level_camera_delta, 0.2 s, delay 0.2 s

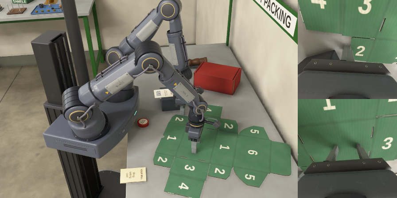R 152 971 1046, 0 100 0, -33 0 -94, 59. L 115 974 1292, 0 100 1, -32 1 -95, 0. Base. Camera 986, -3 56 83, 100 6 0

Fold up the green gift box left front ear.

R498510497500500500501 L499482495499500501501 B500500500
